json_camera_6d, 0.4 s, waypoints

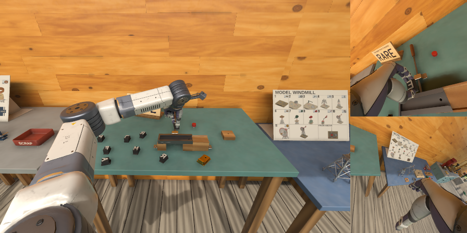R 475 70 190, 0 88 47, 67 -35 65, 96, tips 15 -12 123, 21 106 124, 4 106 125, -13 107 122, -28 104 102. L 6 34 726, 0 88 48, 23 47 -85, 23, tips 15 -27 124, 24 -64 125, 7 -65 125, -10 -42 56, -22 -42 51. Head 42 28. Camera 483, 0 -88 -47
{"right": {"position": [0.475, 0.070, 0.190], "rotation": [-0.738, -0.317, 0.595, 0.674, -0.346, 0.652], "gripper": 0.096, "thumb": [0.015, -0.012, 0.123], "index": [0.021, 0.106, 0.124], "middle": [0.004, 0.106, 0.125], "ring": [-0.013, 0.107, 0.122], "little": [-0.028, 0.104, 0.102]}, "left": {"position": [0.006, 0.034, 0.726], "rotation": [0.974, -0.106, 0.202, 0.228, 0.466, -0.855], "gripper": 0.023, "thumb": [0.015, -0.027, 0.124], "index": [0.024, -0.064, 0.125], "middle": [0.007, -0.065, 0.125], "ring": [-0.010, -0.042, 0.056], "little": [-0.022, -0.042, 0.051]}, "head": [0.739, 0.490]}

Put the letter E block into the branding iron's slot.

{"right": {"position": [0.475, 0.069, 0.190], "rotation": [-0.739, -0.318, 0.595, 0.674, -0.347, 0.652], "gripper": 0.096, "thumb": [0.015, -0.012, 0.123], "index": [0.021, 0.106, 0.124], "middle": [0.004, 0.106, 0.125], "ring": [-0.013, 0.107, 0.122], "little": [-0.028, 0.104, 0.102]}, "left": {"position": [0.096, 0.065, 0.698], "rotation": [0.999, -0.019, 0.045, 0.049, 0.475, -0.879], "gripper": 0.008, "thumb": [0.017, -0.048, 0.118], "index": [0.022, -0.051, 0.121], "middle": [0.006, -0.056, 0.122], "ring": [-0.011, -0.042, 0.056], "little": [-0.022, -0.042, 0.051]}, "head": [0.739, 0.490]}
